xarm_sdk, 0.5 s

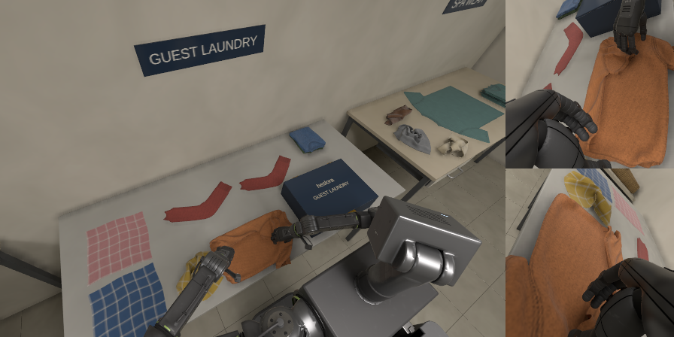R 370 -54 59, 9 -3 -100, 44 90 1, 33, tips 13 17 104, 17 63 106, 4 63 105, -10 63 103, -23 65 92. L 355 223 203, -10 10 -99, -70 70 14, 31, tips 13 -18 104, 18 -61 105, 3 -61 105, -11 -62 102, -23 -63 91. Base. Camera 86 314 1116, 54 -34 -77, -49 -87 5
right.set_servo_cartesian([369.9, -54.1, 59.3, 179.5, 5.5, 154.1])
right.set_gripper_position(352)
right.move_thumb(12.7, 16.6, 104.2)
right.move_index(17.3, 62.7, 105.6)
right.move_middle(3.6, 62.6, 105.2)
right.move_ring(-10.3, 62.8, 102.6)
right.move_little(-23.0, 64.5, 91.6)
left.set_servo_cartesian([355.0, 223.2, 203.2, 172.2, 0.1, -135.3])
left.set_gripper_position(326)
left.move_thumb(12.7, -17.8, 104.3)
left.move_index(17.9, -61.3, 104.9)
left.move_middle(3.3, -61.2, 105.2)
left.move_ring(-10.7, -61.6, 102.1)
left.move_little(-23.0, -63.5, 91.3)
base.move(0.0, 0.0, 0.0)

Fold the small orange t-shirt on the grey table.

right.set_servo_cartesian([343.0, -61.5, 80.9, 180.1, 11.6, 164.8])
right.set_gripper_position(354)
right.move_thumb(12.8, 16.5, 104.2)
right.move_middle(3.7, 62.6, 105.2)
right.move_little(-23.0, 64.7, 91.6)
left.set_gripper_position(324)
left.move_thumb(12.8, -18.0, 104.3)
left.move_middle(3.3, -61.3, 105.2)
left.move_ring(-10.7, -62.0, 102.1)
left.move_little(-23.0, -63.6, 91.3)
